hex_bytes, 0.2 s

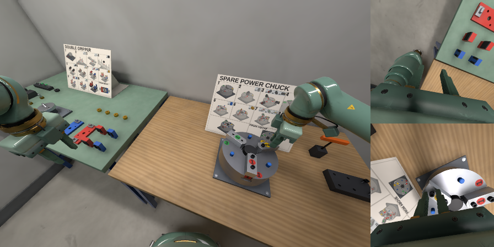R 339 390 276, 1 100 1, -52 1 -85, 20. L -373 341 199, 0 100 -1, 18 1 98, 42. Base. Camera 538, 0 72 69, 100 0 0

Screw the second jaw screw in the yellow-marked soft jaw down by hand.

80280280680B7EE257C218008008008008008009F3800800800
